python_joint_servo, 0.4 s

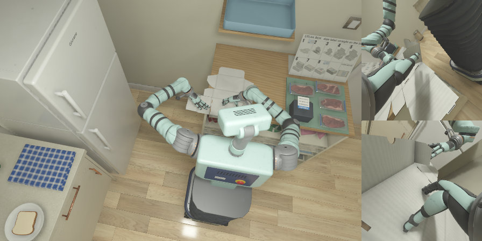R joints 57 31 -51 87 101 -75 -15, 473 -3 893, 1 2 -100, 3 100 2, 81, tips 13 -10 103, 18 89 104, 3 90 105. L joints 49 67 -51 100 133 -80 -47, 422 228 915, 0 0 -100, 20 98 0, 23, tips 47 -87 62, 23 -117 85, 4 -129 86. Torso joints 280. Base. Camera -345 170 2250, 43 9 -90, 18 -98 -1
right.servo_j([0.989, 0.538, -0.897, 1.516, 1.757, -1.307, -0.265])
right.gripper.move(0.081)
right.move_thumb(0.013, -0.010, 0.103)
right.move_index(0.018, 0.089, 0.104)
right.move_middle(0.003, 0.090, 0.105)
left.servo_j([0.849, 1.171, -0.892, 1.743, 2.329, -1.401, -0.826])
left.gripper.move(0.023)
left.move_thumb(0.047, -0.087, 0.062)
left.move_index(0.023, -0.117, 0.085)
left.move_middle(0.004, -0.129, 0.086)
torso.move(0.280)
base.move(0.000, 0.000, 0.000)

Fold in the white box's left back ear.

right.servo_j([0.997, 0.531, -0.911, 1.501, 1.758, -1.322, -0.258])
right.move_middle(0.005, 0.085, 0.107)
left.servo_j([0.814, 1.213, -0.873, 1.766, 2.326, -1.367, -0.824])
left.gripper.move(0.024)
left.move_index(0.023, -0.120, 0.081)
